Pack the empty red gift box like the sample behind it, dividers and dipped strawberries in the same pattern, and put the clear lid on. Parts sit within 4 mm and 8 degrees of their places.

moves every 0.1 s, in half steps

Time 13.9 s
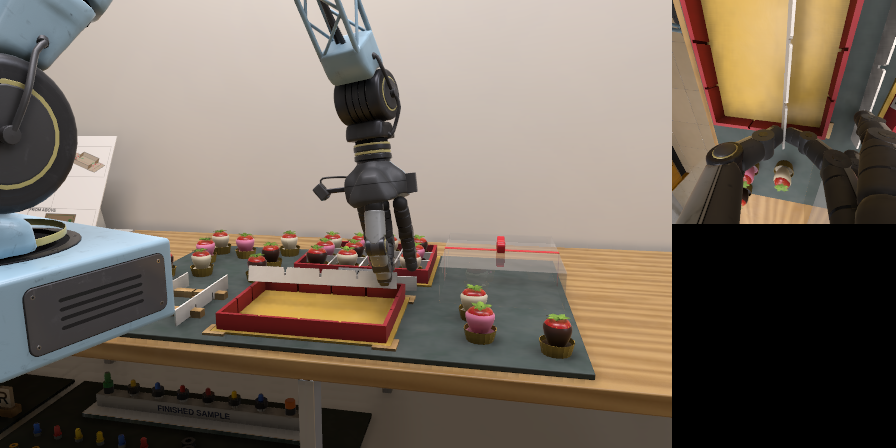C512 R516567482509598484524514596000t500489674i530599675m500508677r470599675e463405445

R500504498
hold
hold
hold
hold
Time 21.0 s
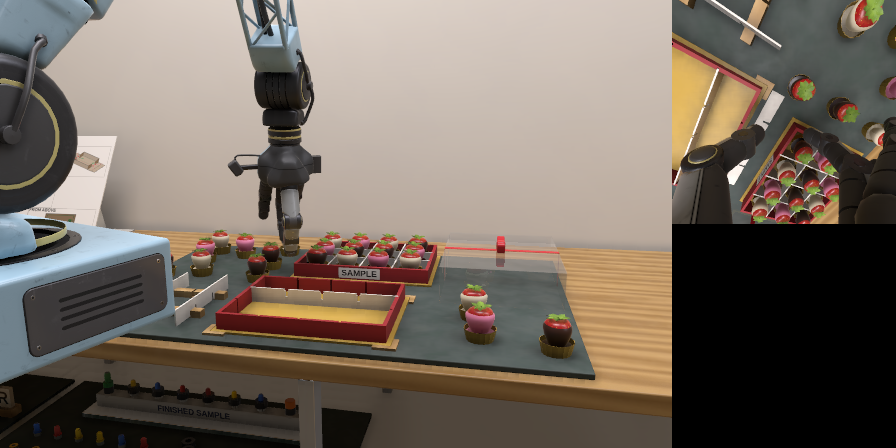C512 R472561524498600508474491596053t500461676i530624657m500537678r470624657e458404446

R426506525492468499500
R443514519494476499500
R462518512496484500500
R483512506498492500500
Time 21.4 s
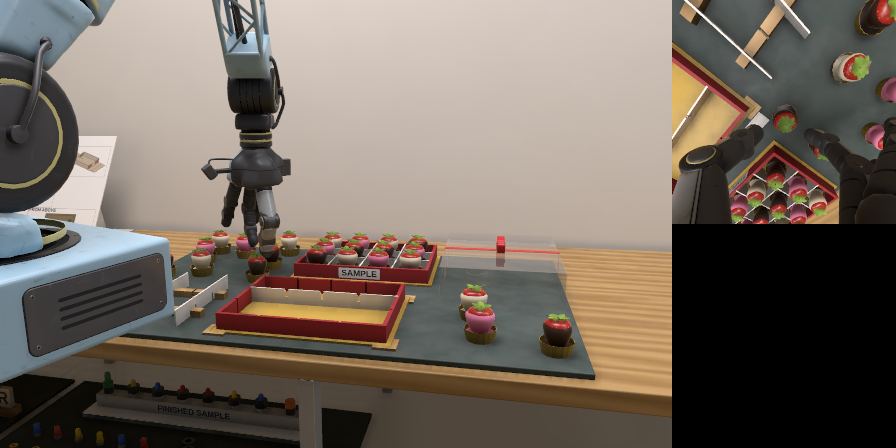C512 R459564528498600503457497590055t500460676i530624657m500538678r470624657e454406452

hold
hold
R500500498502500500500
R500500500
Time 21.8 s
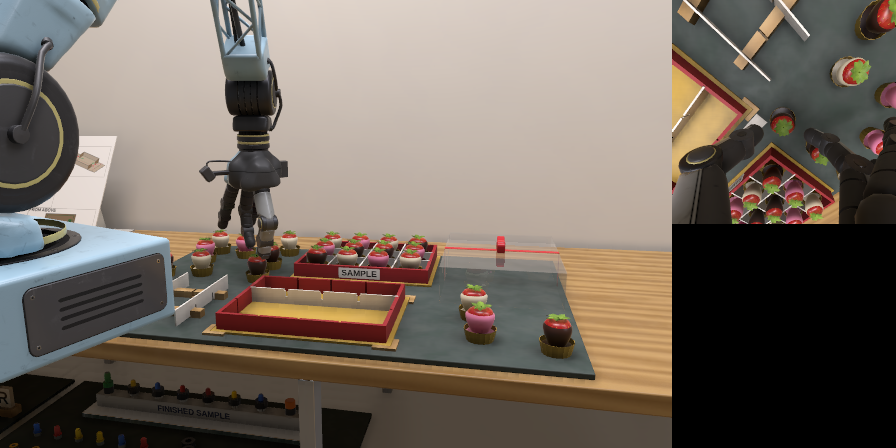C512 R458565528498600503456496590055t500460676i530624657m500538678r470624657e454407452

hold
hold
hold
R498516498t500504500m500496500
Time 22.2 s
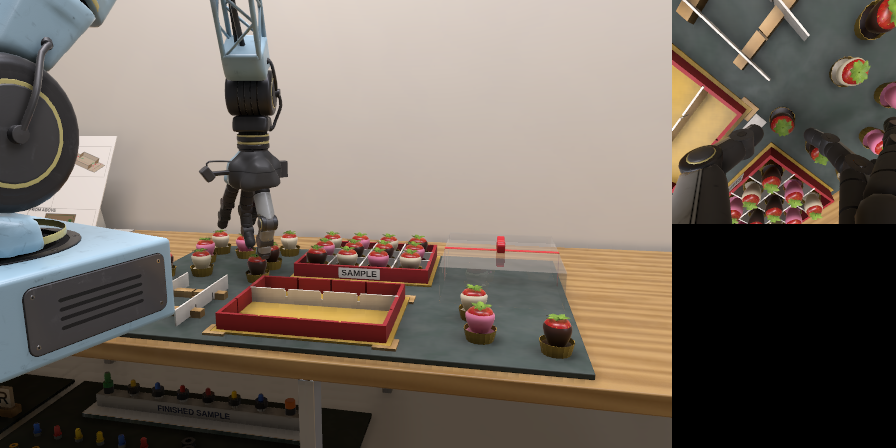C512 R459565528498600504456496590055t500460676i530624657m500538678r470624657e454407452

R498532498t500505500m500494500
R498538500t500505500
R498530500t500505500m500494500
R498516498t500505500m500494500
